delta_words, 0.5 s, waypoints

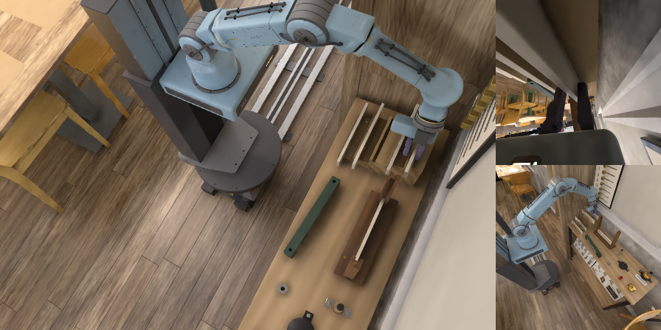R 284 1010 425, -16 88 -44, 87 -9 -48, 19. Base. Camera 2021, -14 91 38, 99 15 0

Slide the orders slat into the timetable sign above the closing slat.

R right 0 tipaway 0 close 19 B500500500
